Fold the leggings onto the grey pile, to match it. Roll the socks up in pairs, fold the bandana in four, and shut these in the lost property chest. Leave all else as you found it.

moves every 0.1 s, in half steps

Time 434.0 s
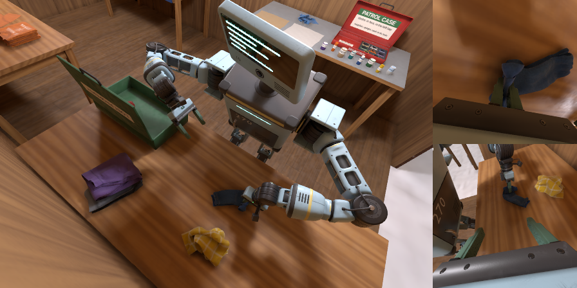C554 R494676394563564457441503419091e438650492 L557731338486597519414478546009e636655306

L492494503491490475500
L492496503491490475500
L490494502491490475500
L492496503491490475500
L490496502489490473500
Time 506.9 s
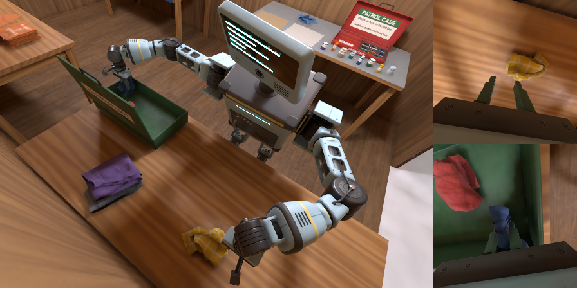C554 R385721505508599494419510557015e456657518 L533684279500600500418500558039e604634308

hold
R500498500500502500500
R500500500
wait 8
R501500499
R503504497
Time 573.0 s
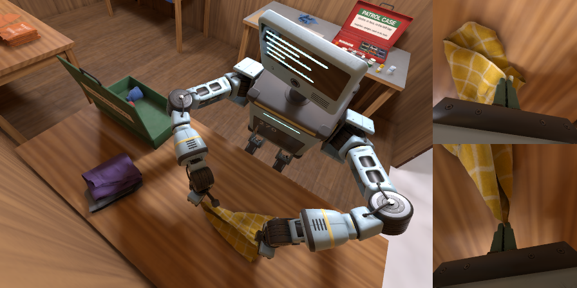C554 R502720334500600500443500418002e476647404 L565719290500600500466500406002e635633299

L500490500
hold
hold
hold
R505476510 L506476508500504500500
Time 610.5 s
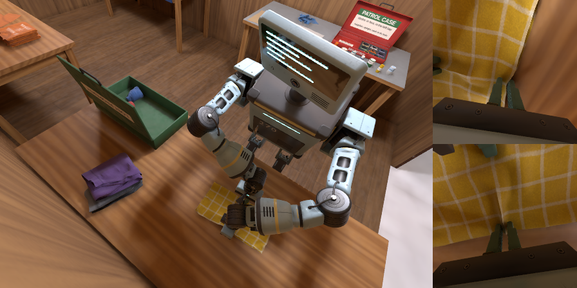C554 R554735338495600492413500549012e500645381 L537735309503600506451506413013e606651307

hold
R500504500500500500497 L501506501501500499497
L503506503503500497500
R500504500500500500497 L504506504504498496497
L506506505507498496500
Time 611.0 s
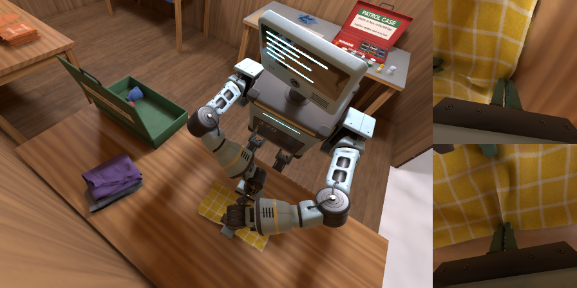C554 R554735338495600492413500549004e500645381 L537735310505600508452509413007e606651307

L506506505506500497500
L504506507
R500506500 L504506507503500497500
hold
R500504500
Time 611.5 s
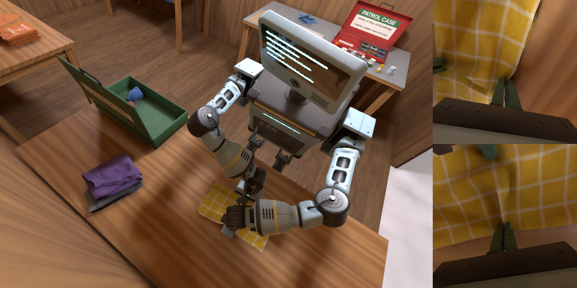C554 R554735338495600492413500549004e500645381 L537735310506599510452512413006e606652307

hold
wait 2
R500498500 L501498501
R500490500501498499500 L499490499504502498500
R500484500 L497484494504500498495
R500482500 L497482494503500497500
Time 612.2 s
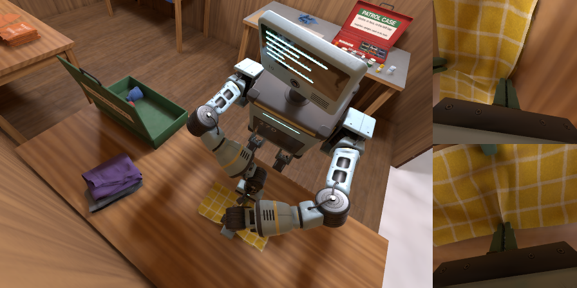C554 R554733338496600493412500548004e500645381 L537733310507599512452514413002e605651307

R500482500 L498482496503500497500
R500482500 L498482496
R500482500499500501500 L497482497503500500500
R500480500 L497480497
R500480500 L500478497501500499500
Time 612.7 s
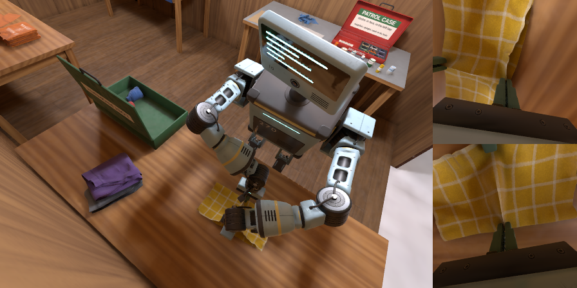C554 R554728338495600492412500548004e499642382 L537727309508599514452516414002e605650307

R499480501 L500478497501500499500
R499480501 L499480499
R500480500497500500500 L499482499501500499500
R501488499 L499488499
R500496500
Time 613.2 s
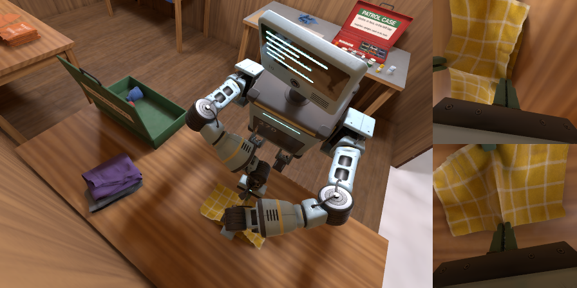C554 R554723338495599491412501548004e498639383 L536723308509598515452517414002e605647307

R500500500
hold
L501502501
L502512504499500501500
L503522506496500504500
L504526507493500504500
L506526505493500504500
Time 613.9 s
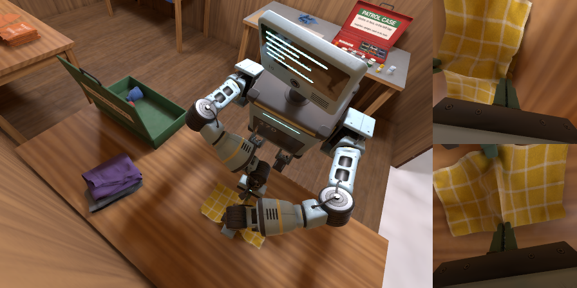C554 R554723338495599491412500548004e498639383 L537727310507599512452514413002e606648307

L504524504494500503500
L501522501494498503500
L500520503494500503500
L501518501493500504500
L501514501494500503500
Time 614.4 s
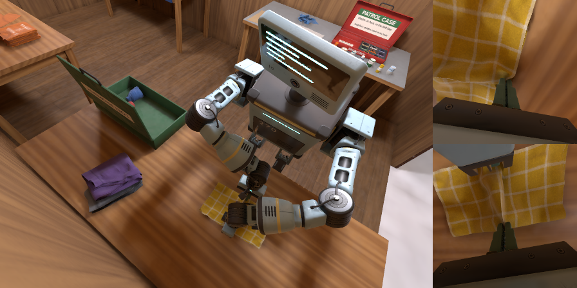C554 R554723338495599491412500548004e498639383 L538732310504600507452508413002e607649306

L500510500494500503510
L499508499497500503509
L497502494497500503513
L496500493
L496500493497500500512
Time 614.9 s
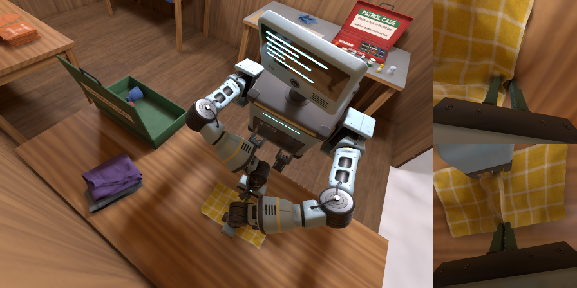C554 R554723338495599491412500548004e498639383 L537734309501600504452504412022e607649306

L496502493
L497500494500500500506
L497500494
L497500494500500500507
L498502496
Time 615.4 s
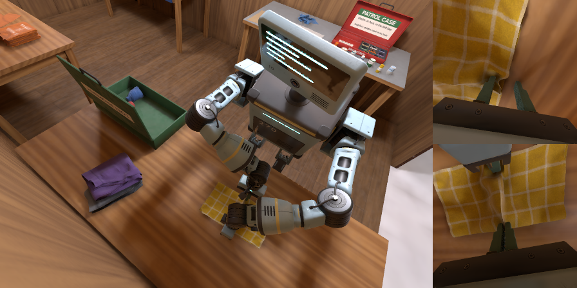C554 R554723338495599491412500548004e498639383 L536734308501600503452503412042e606650306

L497500497
hold
L499500499
hold
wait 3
L500502500
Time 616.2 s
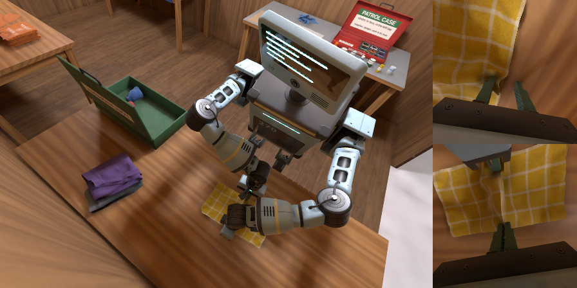C554 R554723338495599491412500548004e498639383 L536734307501600503452503412042e606650307

L500504500
L500506500
L500506500
L501506501
L501506501
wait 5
L501504501
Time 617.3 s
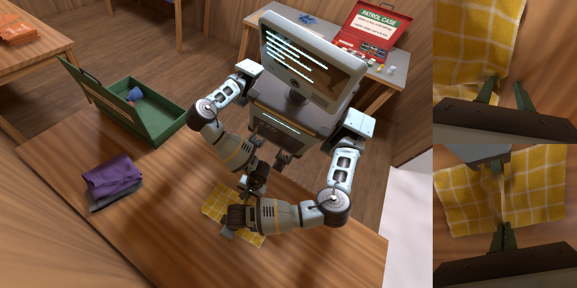C554 R554723338495599491412500548004e498639383 L536735307501600503452503412042e606651307

L501500501501500499500
L503498500
L501498501
L502498504
L504498507
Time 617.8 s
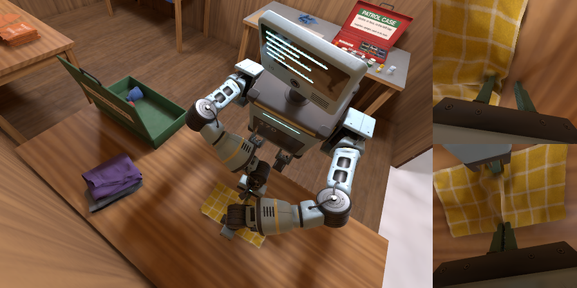C554 R554723338495599491412500548004e498639383 L536735308502600504452504412042e606650307

L506498508
L506500508
L503504506
L502506504
hold
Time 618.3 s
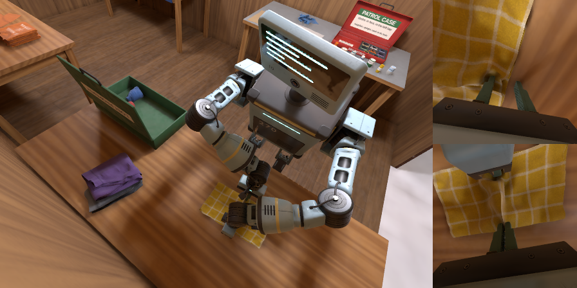C554 R554723338495599491412500548004e498639383 L537735310502600503452504412042e607650306

hold
hold
hold
L501504501
L501506501
hold
hold
hold
L501508501
hold
L501506501
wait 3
L500506503501500499495
L502508504504500498500
L504508507504502498490
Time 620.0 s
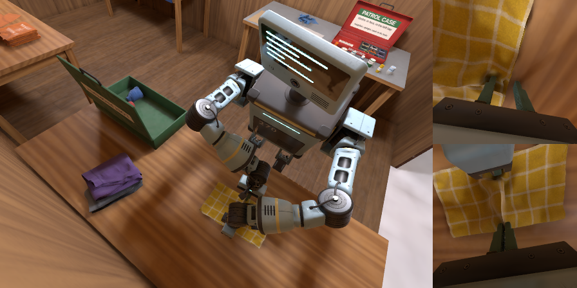C554 R554723338495599491412500548004e498639383 L537735309502600504452505412033e607650306

L505506510
L506506511503500497494
L506506511
L506506508503500497495
L505508510504502498500
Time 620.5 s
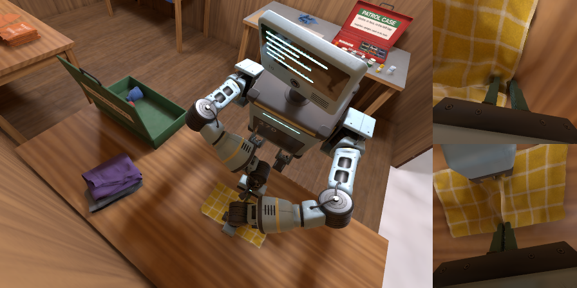C554 R554723338495599491412500548004e498639383 L538735311503600505452506412023e607650306

L506506508506502497495
L506506511
L505508510504500496495
L505508510506500497500
hold
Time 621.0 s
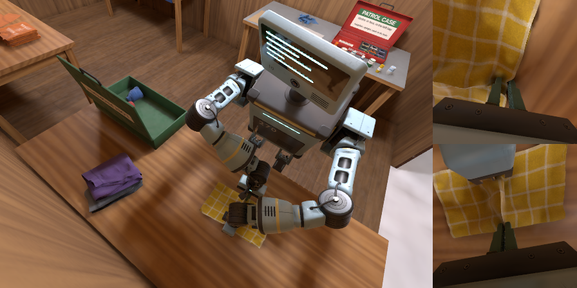C554 R554723338495599491412500548004e498639383 L538735312504600508452509413016e607651306

hold
hold
L505506510504500496493
L507506512505500494500
L506504511504502496495
L506504511
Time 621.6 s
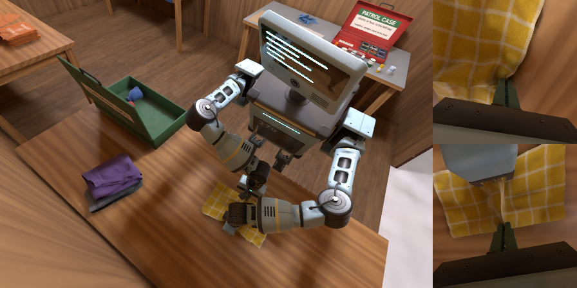C554 R554723338495599491412500548004e498639383 L539735313506599510452512413003e607651306

hold
L502504504
hold
hold
L501506501
hold
R500500500
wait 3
R500498500 L499492499503498500500
R500496500 L497480494504498498500
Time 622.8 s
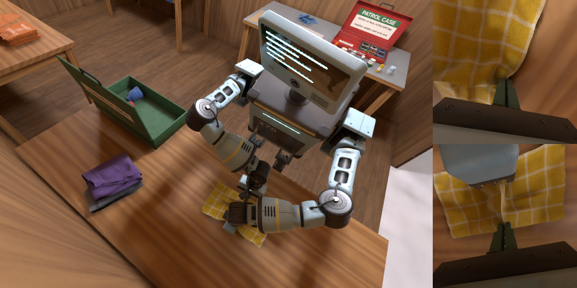C554 R554723338495599491412500548004e498639383 L539734314506599512452513413002e607651306

R500494500501500501500 L495472490504498498500
R500494500e508488497 L496470493504500498500
R500492500e507486498 L497470494504500498500
R500490500499502501500e503492500 L498470496504500498500
R500488500e497494503 L498472496504502498500
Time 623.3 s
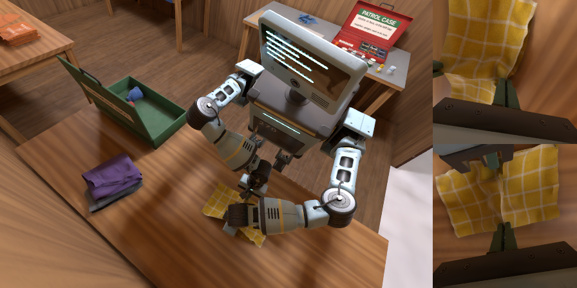C554 R554721338494599491413499549004e499636383 L539726312508599515452517414002e608648306

R500486500 L497470497503502497500
R500484500 L497470497503500497500
R500482500499502501500 L499470499504500498500
R500482500 L499472499504502498500
R501482501 L499472499
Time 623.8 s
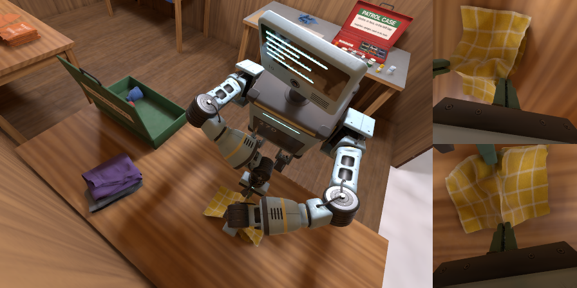C554 R554716338493599490413499550004e499634384 L538718312510598518452521415002e607645306

R501482501 L500472500501502499500
R500480500499502499500 L500472500
R500480500 L500472500
R500480503500502500500 L500472500501502499500
R501478501 L500474500
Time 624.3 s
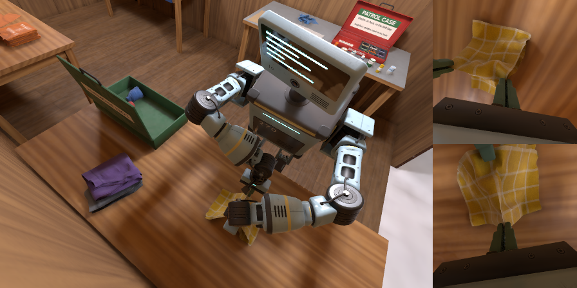C554 R554711339494599490414500551004e498631385 L538710312511598519451522416002e608642306

R501478501499502501500 L500474500
R500478500 L501472501
R501478501e504480504 L500472503501502499500
R501476501 L499472501
R501474501500502500500 L499472501
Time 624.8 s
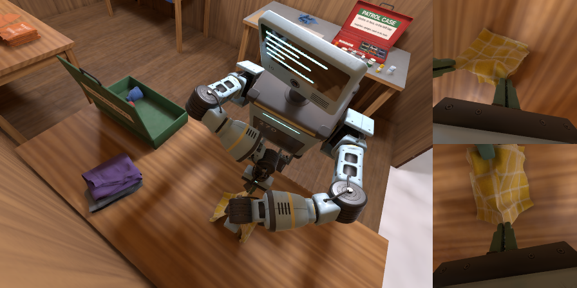C554 R555705339493599489414500551004e498627386 L538703312512597519450523417002e608638307

R501474501 L500472500
R501474501 L501474501501502499500
R501474501 L501474501
R501472501500502500500 L500472503
R501470501 L500472503501502501500
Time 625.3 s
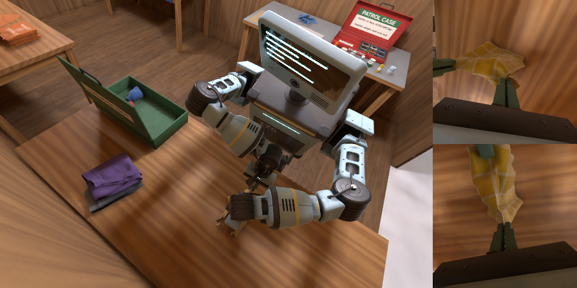C554 R555697340493599489415500553004e498623388 L538695312512597520449523417002e608635307

R500470500499502501500 L500474503
R500470500 L500474503501502499500
R501470501500502500500 L500472503
R501468501 L500474503
R503470500 L502476504
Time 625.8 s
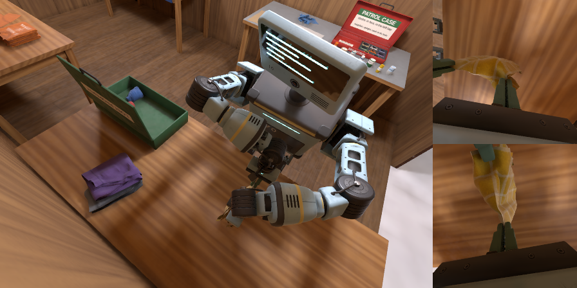C554 R555689340493599488416500554004e498619390 L539689313513597520448524418002e608631308

R501482501 L501484501
L500494500
R500500500
hold
hold
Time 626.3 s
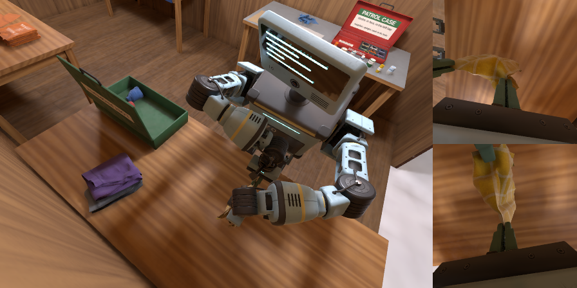C554 R556687340493599489416500554004e498618390 L539687313513597520448524418002e608630308

hold
hold
hold
hold
hold
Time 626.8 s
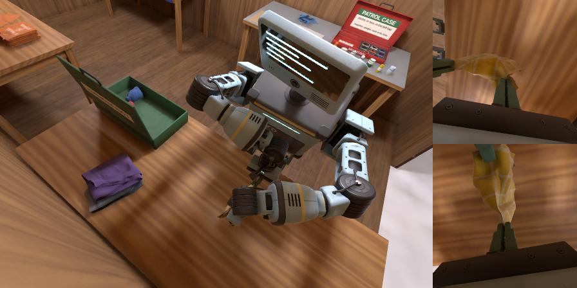C554 R556687340493599489416500554004e498618390 L539687313513597520448524418002e608630308

hold
hold
hold
hold
hold
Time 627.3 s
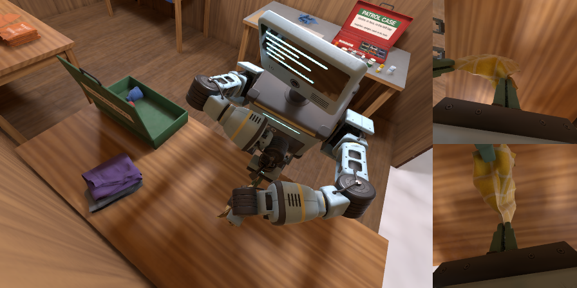C554 R556687340493599489416500554004e498618390 L539687313513597520448524418002e608630308

hold
hold
hold
hold
hold
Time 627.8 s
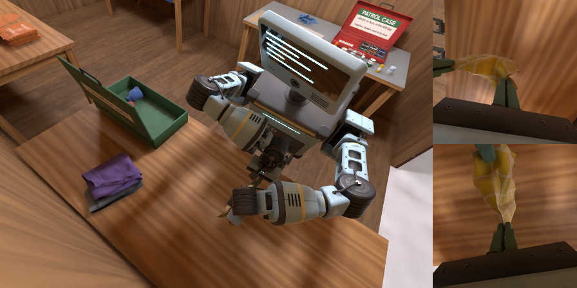C554 R556687340493599489416500554004e498618390 L539687313513597520448524418002e608630308

hold
hold
hold
R511490500500502500500e514486497 L511490500500502500500
R524482498 L523482499499502501500
R530478498 L528476496
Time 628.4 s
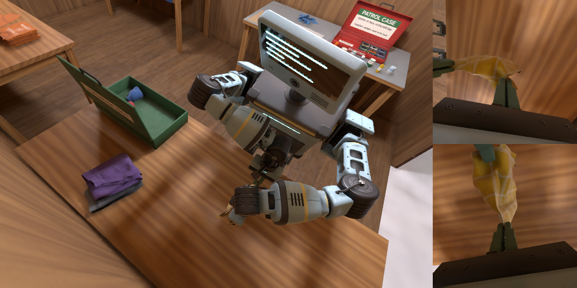C554 R558685340493599489416500555004e501616390 L541685313513597520447523418002e611628308

R530480498 L530480495499502501500
R527478495500502500500 L527478495
R528480496 L527480498499502501500
R528480496500502500500 L527480498
R527478498 L528478496497500500500
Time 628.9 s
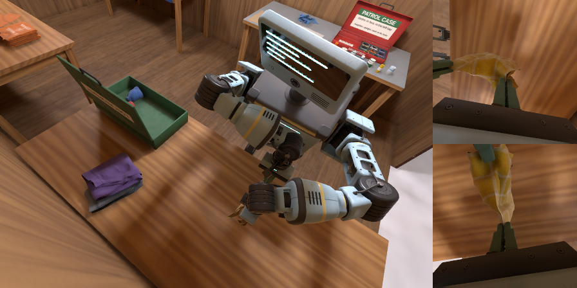C554 R566680339492599489417500556004e507614387 L548680312511598518446521419002e619625305

R527478498 L528478496496502502500
R528480496501502499500 L527478498
R528480496 L527478498499502501500
R528478496 L528478496
R528478496 L527478498499502501500
